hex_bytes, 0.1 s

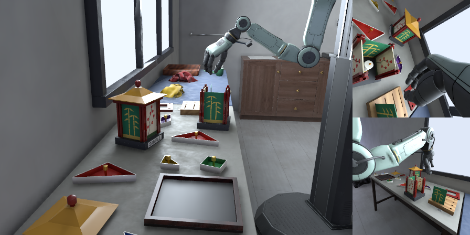R 187 260 1605, -15 93 32, -89 1 -45, 15, tips 19 39 149, 30 73 150, 8 74 150, -13 48 79. Base. Camera 515, 0 30 95, 100 0 0

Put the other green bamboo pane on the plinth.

7847B588185B7E98C6DEE800800800800800800800800800800800800800800800
